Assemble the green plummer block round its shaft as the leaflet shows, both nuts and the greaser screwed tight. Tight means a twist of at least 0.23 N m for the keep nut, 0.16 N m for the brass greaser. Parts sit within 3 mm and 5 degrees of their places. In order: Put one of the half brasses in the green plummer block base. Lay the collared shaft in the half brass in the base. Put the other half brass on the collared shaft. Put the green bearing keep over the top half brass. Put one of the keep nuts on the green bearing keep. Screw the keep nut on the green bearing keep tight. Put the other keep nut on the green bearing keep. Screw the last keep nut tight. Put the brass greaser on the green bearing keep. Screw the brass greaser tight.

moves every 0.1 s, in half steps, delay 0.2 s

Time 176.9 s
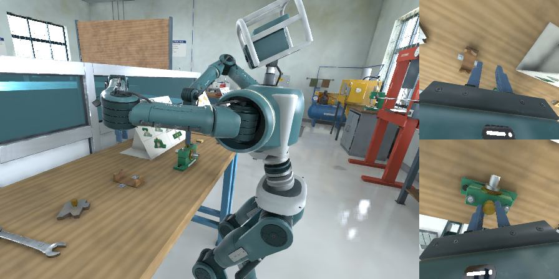C518 R478578468500600500496500600026e518485520 L414567440500600500517500599030e444525372

R503502499498616499500
R503502499498614499500
R503502497498616499500
R503502497498616499500
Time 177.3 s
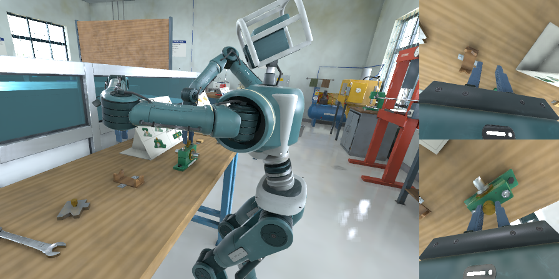C518 R478578468500600500574500567026e520478511 L414567440500600500517500599030e444525372

R503502497498614499500
R503502497498610499500
R503502497500592500500
R503502497500566500500
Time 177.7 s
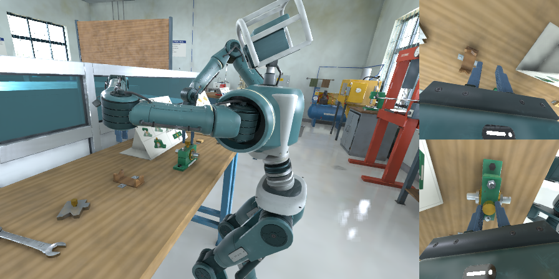C518 R478578468500600500599500486026e523472500 L414567440500600500517500599030e444525372

R503502497500534500500
R503502497500510500500
hold
hold
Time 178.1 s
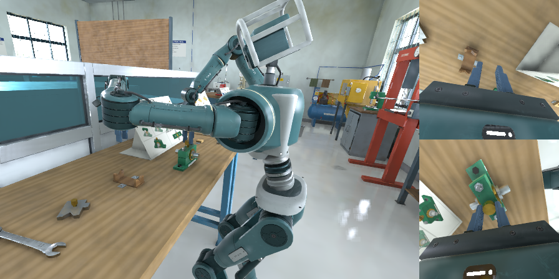C518 R478578468500600500579500439026e525469493 L414567440500600500517500599030e444525372

R503502497500498500510
hold
R501500498
hold
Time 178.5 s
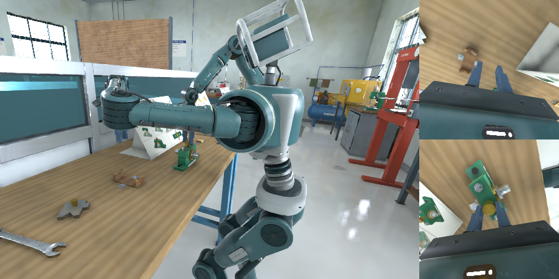C518 R478578468500600500579500438033e525469493 L414567440500600500517500599030e444525372

R500500500500482500500
R500500500500454500500
R500500500500424500500
R497500501500402500500
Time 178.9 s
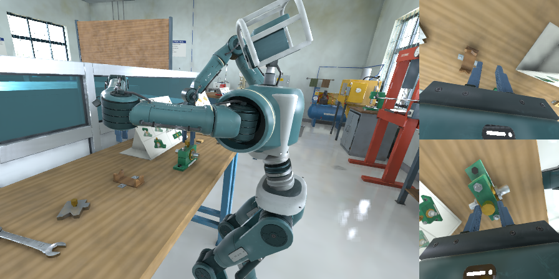C518 R478578468500600500580500440036e524469493 L414567440500600500517500599030e444525372

R500500500500392500500
R500500500499388502500
R500500500499388502500
R500500500502388501500
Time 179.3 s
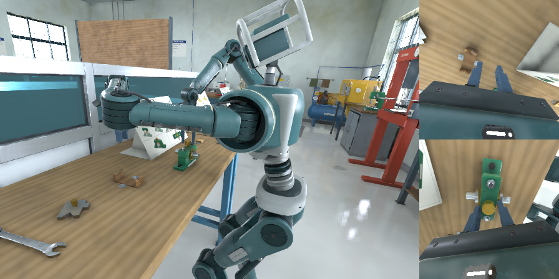C518 R478578468501600500600499508036e522473503 L414567440500600500517500599030e444525372

R500500500502388501500
R500500500500388500500
R500500500500388500500
R497500501502388501500
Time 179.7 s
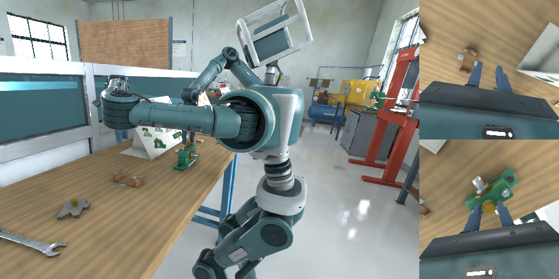C518 R478578468500600500559500581036e520480514 L414567440500600500517500599030e444525372

R500500500502388501500
R500502500500388500500e494530525
R500502500500386500500
R500500500500388500500
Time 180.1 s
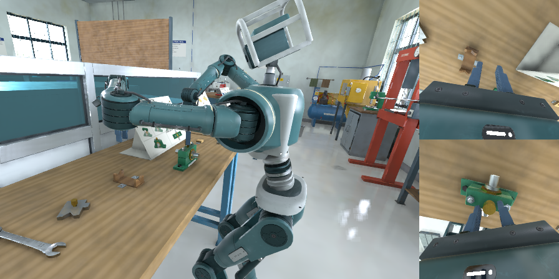C518 R478578468500600500478500598036e518488522 L414567440500600500517500599030e444525372

R500500500500388500500
R500500500502388501500e495526515
R500500500502388501500
R500500500500388500500
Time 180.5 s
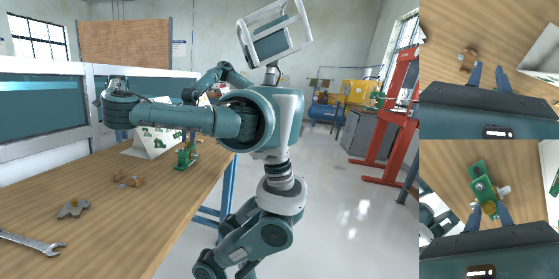C518 R478578468500600500412500548036e516495527 L414567440500600500517500599030e444525372

R500500500500388500500e496524513
R500500500502388501500
R500500500502388501500
R500502500501388498500e497522510
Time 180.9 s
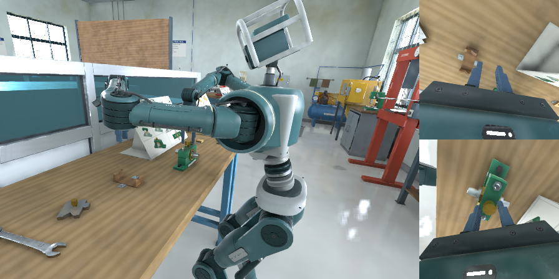C518 R478578468500600500406500465036e515501530 L414567440500600500517500599030e444525372

R500500500501386498500
R500500500502386501500
R500500500502400501500
R500500500500422500500e499508504
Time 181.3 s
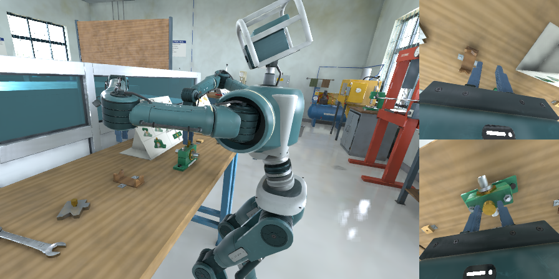C518 R478578468500600500465500406036e514506532 L414567440500600500517500599030e444525372

R500500500500452500464
R500500500500480500500
hold
R500500500500500500500
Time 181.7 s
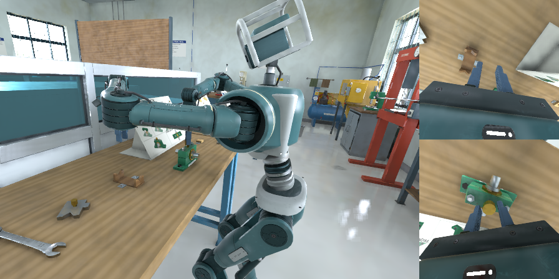C518 R478578468500600500523500403031e514508533 L414567440500600500517500599030e444525372

R500500500500518500500
R500500500500548500500
R500500500500576500500
R500500500498598499500e504482495
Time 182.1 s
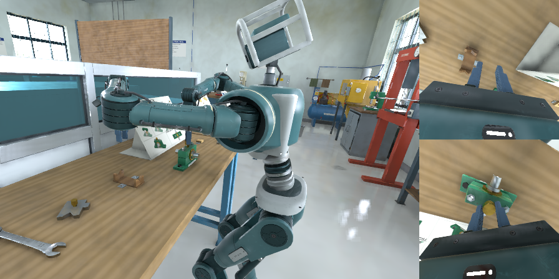C518 R478578468500600500520500402027e514508533 L414567440500600500517500599030e444525372

R500500500498612499500
R500500500498614499500
R500500500497616501500e505476491
R500500500497616501500
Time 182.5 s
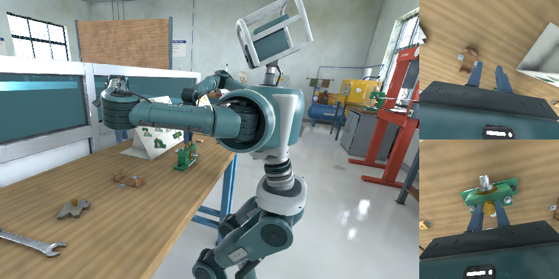C518 R478578468500600500453500412027e514505531 L414567440500600500517500599030e444525372

R500500500497616501500
R500500500497616501500e506472487
R500500500497614501500
R502500501499614502500
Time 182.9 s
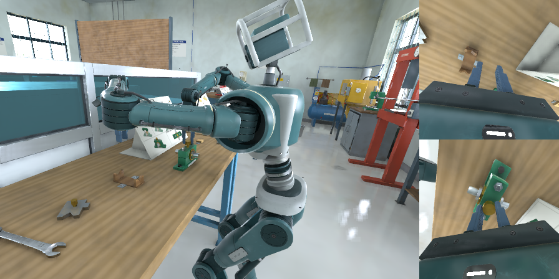C518 R478578468501600500402501480027e515500529 L414567440500600500517500599030e444525372

R502500501499616502500e508470482
R502500501500616500500
R502500501500616500500e508466475
R502500501500614500500
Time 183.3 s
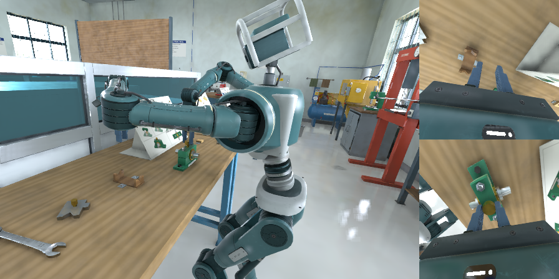C518 R478578468500600500421500562027e516493526 L414567440500600500517500599030e444525372

R503502499500616500500
R503502499500616500500e508464467
R503502499498614499500
R503502499498614499500
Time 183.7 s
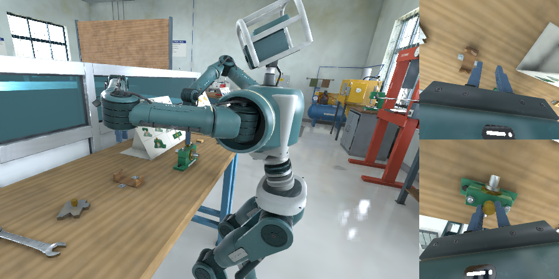C518 R478578468500600500497500600027e518487520 L414567440500600500517500599030e444525372

R503502499498616499500
R503502497498614499500
R503502497498614499500e513464447
R503502497498616499500
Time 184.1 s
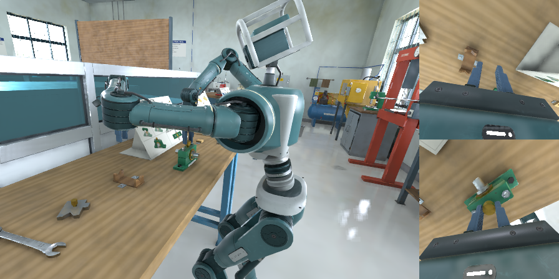C518 R478578468500600500575500566027e520479512 L414567440500600500517500599030e444525372

R503502497500616500500
R503502497500616500500
R503502497500602500500
R501502496500578500500
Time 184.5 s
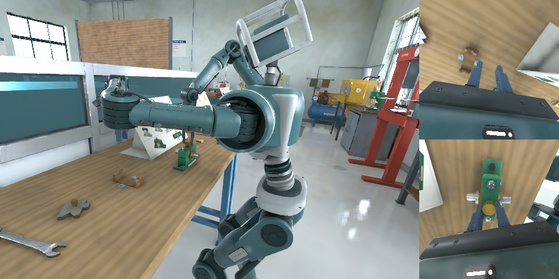C518 R478578468500600500599500486027e523472501 L414567440500600500517500599030e444525372

R501502496500550500500
hold
R501502496500504500500
hold
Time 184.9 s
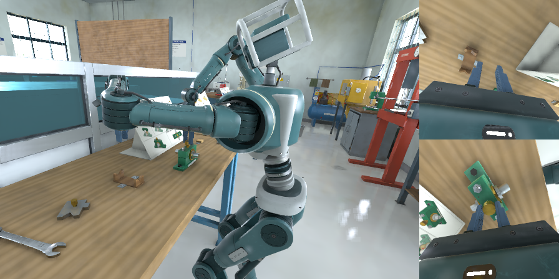C518 R478578468500600500573500432027e525469492 L414567440500600500517500599030e444525372

hold
R501502496500498500510
hold
hold
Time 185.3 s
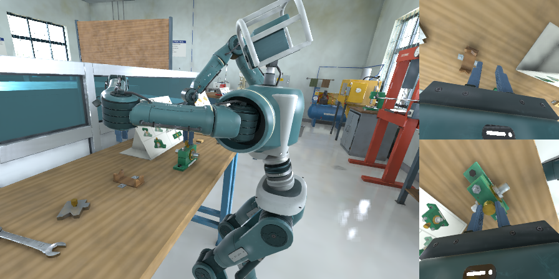C518 R478578468500600500571500430027e525469491 L414567440500600500517500599030e444525372

R500500500
R499500502499482502500
R500500500500452500500
R500500500500424500500
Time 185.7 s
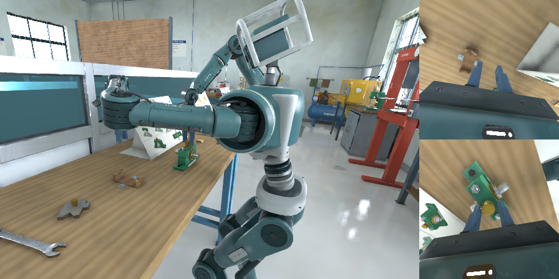C518 R478578468500600500572500430037e525469491 L414567440500600500517500599030e444525372

R500500500500402500500e488520557
R500500500500390500500
R499500502500386500500
R500500500502386501500
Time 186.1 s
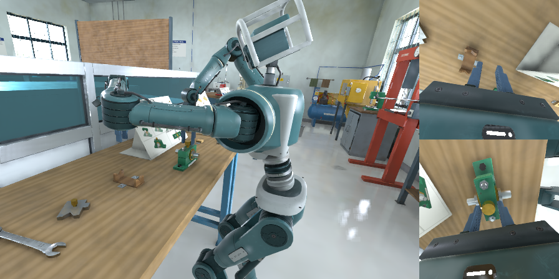C518 R478578468500600500597500476037e523472499 L414567440500600500517500599030e444525372

R500500500502386501500
R500500500500386500500
R500500500500386500500
R500500500500386500500
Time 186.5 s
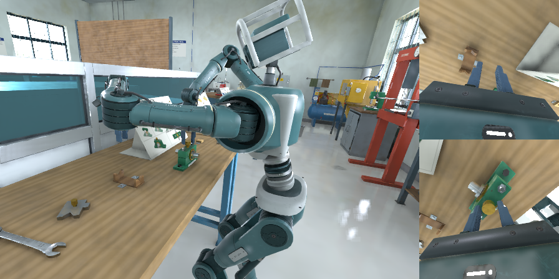C518 R478578468500600500581500558037e520478511 L414567440500600500517500599030e444525372

R500500500500386500500
R500500500500386500500
R500500500502386501500e495528523
R500500500501386503500
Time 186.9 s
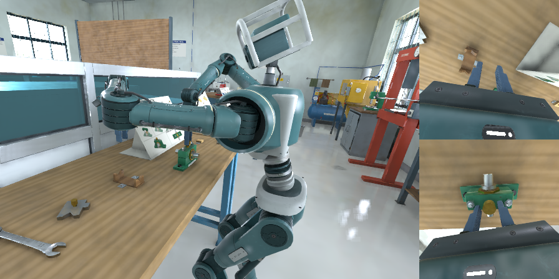C518 R478578468501600500508500600037e518486520 L414567440500600500517500599030e444525372

R500500500500386500500
R499500502500386500500e493530521
R500502500500386500500
R501500498502384501500
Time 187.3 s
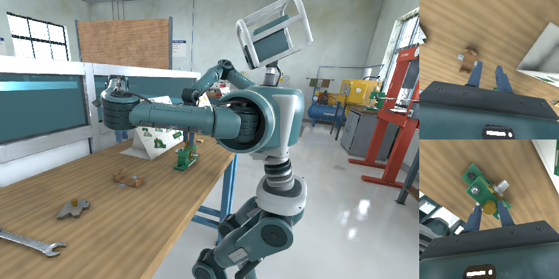C518 R478578468500600500429500570037e517493526 L414567440500600500517500599030e444525372

R500500500502386501500e494524511
R500500500500386500500
R500500500501386498500
R499500502502384501500e496522507
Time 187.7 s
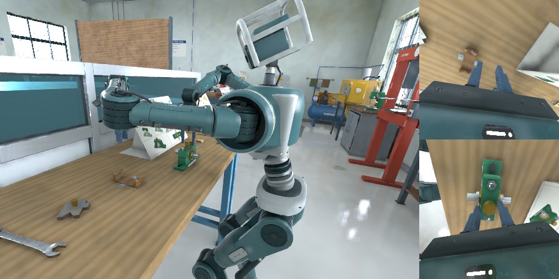C518 R478578468500600500400500491037e515499529 L414567440500600500517500599030e444525372

R500500500502386501500
R500500500500386500500
R500502500500386500500
R500502500502398501500e497514503
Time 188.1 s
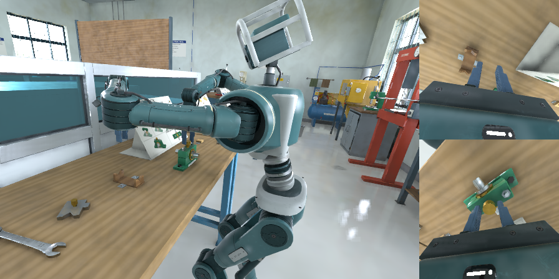C518 R478578468500600500442500418037e514504531 L414567440500600500517500599030e444525372

R500500500502420501500
R500498500500450500463
R500500500500478500500
hold
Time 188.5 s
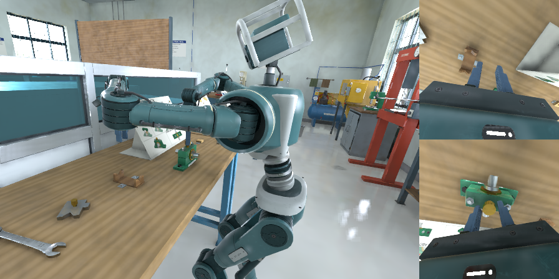C518 R478578468500600500513500401037e514508533 L414567440500600500517500599030e444525372

hold
R500502500500518500500
R500502500500548500500
R500502500500578500500e502484494
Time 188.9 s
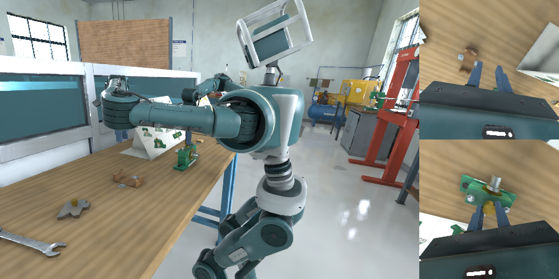C518 R478578468500600500523500403026e514509533 L414567440500600500517500599030e444525372

R500502500498600499500
R500502500498610499500
R500502500498614499500e503476490
R500502500498616499500
